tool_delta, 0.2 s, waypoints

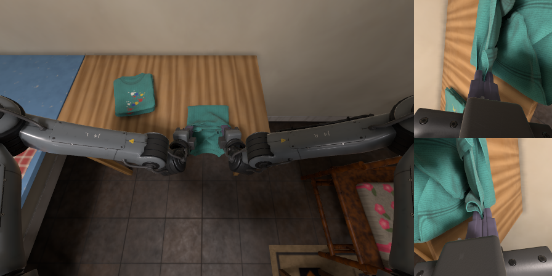R 73 584 301, -17 55 82, 0 -83 56, 4. L -70 584 299, 17 55 82, 1 83 -56, 4. Base. Head 0 66. Camera 685, 0 91 41, 100 0 0

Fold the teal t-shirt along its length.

R500480498494501498496 L501520499506501502496 B500500500
